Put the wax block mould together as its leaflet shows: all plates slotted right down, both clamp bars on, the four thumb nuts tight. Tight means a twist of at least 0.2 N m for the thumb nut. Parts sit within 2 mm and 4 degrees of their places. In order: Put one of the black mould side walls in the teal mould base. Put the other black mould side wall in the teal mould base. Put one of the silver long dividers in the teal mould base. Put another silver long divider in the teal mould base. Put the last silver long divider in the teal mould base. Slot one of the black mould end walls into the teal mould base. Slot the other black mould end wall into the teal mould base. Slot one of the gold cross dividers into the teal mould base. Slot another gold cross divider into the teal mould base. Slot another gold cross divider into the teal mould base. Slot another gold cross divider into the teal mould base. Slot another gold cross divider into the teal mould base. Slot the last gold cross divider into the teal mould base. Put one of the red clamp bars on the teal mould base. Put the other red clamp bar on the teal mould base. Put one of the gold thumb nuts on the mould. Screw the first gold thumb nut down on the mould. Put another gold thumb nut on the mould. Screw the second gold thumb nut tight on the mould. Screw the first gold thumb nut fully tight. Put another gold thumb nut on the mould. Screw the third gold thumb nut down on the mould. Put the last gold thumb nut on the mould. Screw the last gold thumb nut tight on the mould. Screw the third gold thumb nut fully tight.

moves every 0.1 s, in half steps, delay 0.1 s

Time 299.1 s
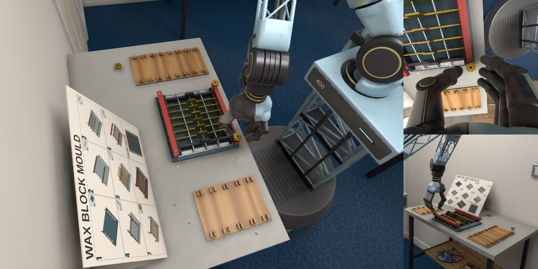C559 R551678363501600500599499511036t500470676i530529678m500529678r470528678e566538453

hold
hold
R500500500
hold
hold
R502512499
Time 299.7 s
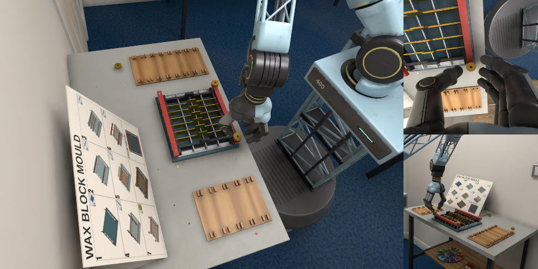C559 R551678362501600500599499511036t500470676i530529678m500529678r470528678e565539452

R501524497
R501528497
R501524497
R502514499
hold
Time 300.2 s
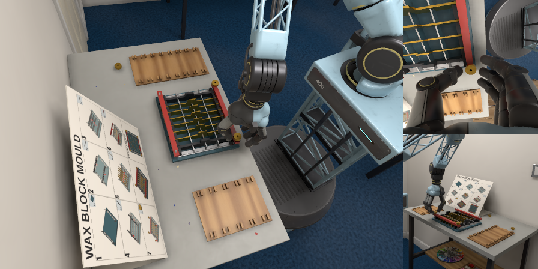C559 R551684361501600500599499511036t500470676i530529678m500529678r470528678e561541450

hold
Rt500501500i500498500m500499500r500498500
Rt500504500i500495500m500496500r500495500
Ri500495500m500492500r500495500
Rt500504500i500495500m500496500r500495500
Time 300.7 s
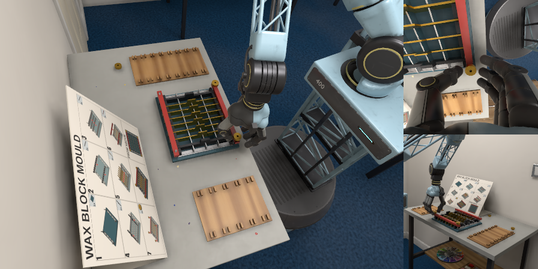C559 R551684361501600500599499511034t500471676i530527678m500528678r470526678e561541450

Rt500504500i500495500m500496500r500495500
Rt500504500m500497500
Rt500500501i500500499m500501500r500499500
R500500500500504500500t500504498i500499499m500499499r500499499
R500500500501534502500t500509497i500497499m500496499r500497499e502492493
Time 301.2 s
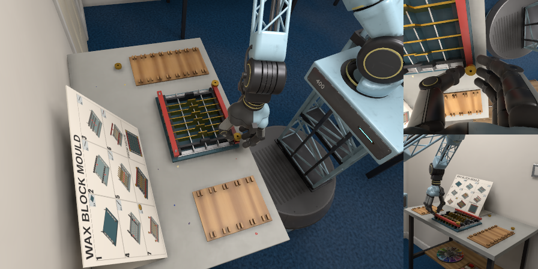C559 R551684361500600500599499511024t500475676i530521678m500522678r470520678e561541450

R500500500501568502500t500511496i500495499m500494499r500495498
R502500499500582500500t500511496i500495499
R502500499500586500500m500494498r500497499e509474476
R503500501500586500500t500510497i500497500m500493498r500497500
R504498501500586500500r500498500
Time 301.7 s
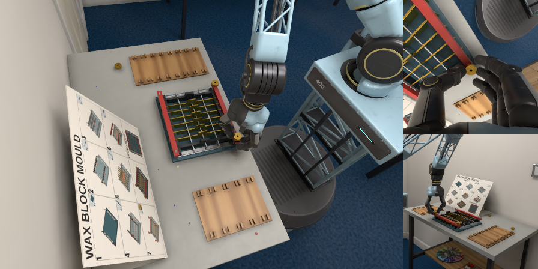C559 R551684361500600500590500456021t500478675i530516676m500522678r470516676e562537445

R504498501500586500500t500509497i500499500e511472471
R504498501499588498500t500508498i500501500m500494499r500501500
R510500503501590497500i500501500m500496499
R514500504501592497500t500507498m500498500e515470463
R518500502501592497500t500500501i500505502m500502501r500505502e514474468
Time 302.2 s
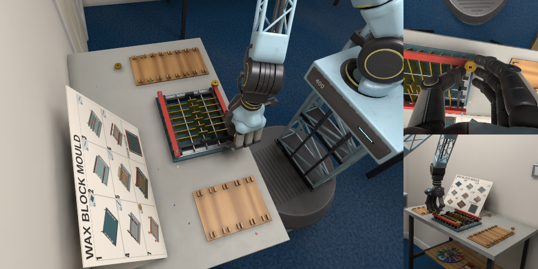C559 R549684361499600500532500405016t500478675i530515677m500517677r470514676e565528436

R516500505499592498500e515474465
R514502497499592498500
R511504494499594498500t500502500i500501500
R508504493499596498500t500505499e512476454
R508504491497596499500t500507498e511480458
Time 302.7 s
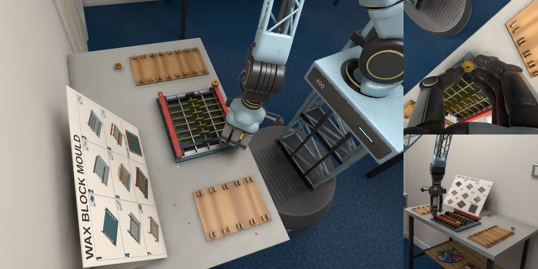C559 R550684362499600501451501413023t500473677i530519678m500519678r470519678e570520426

R505502490498594501500t500510498e512478456
R502500489498596501500t500512497e514476449
R497500491498598501500t500514497e516476448
R494500494498598501500t500514496e517478450
R494500494501600502500t500516495e517482452
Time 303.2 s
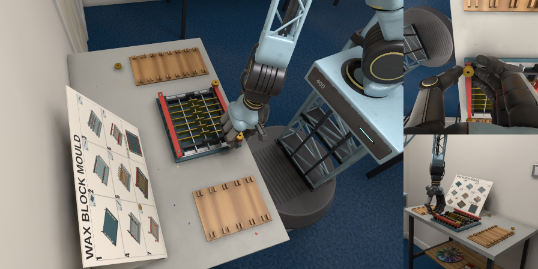C559 R552684362501600500402501482025t500471678i530519678m500519678r470519678e574514414

R495498498501596502500t500515495e518482454
R496498499500564500500t500515495
R498500505500526500500t500515495r500491497
Rr500488496
R503500509502504499500r500486496
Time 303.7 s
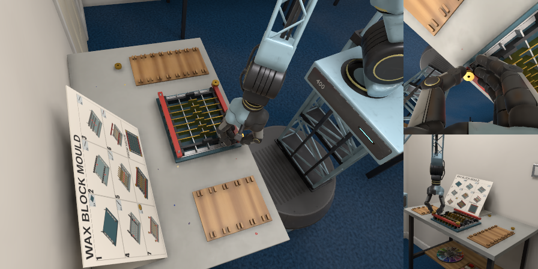C559 R550684360500600500410500545018t500478676i530519678m500519678r470529681e577511405

Rr500484495
R503500508501502497500r500482494
Rr500480494
Rr500478493
Rt500510496i500502500m500502500
